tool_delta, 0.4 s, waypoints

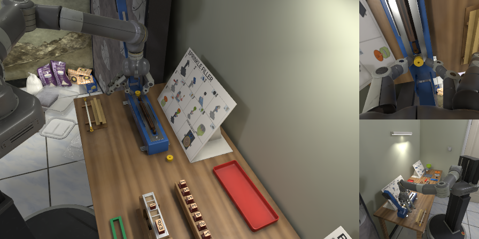R -146 771 1032, 0 100 0, -100 0 -7, 31, tips 0 -29 176, 30 124 158, 0 26 178, -30 124 158. Base. Camera 868, 4 67 74, 100 -6 0

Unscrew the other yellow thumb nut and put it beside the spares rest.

R501500500500500497487t500506500i500500500m500494500r500501499 B500500500
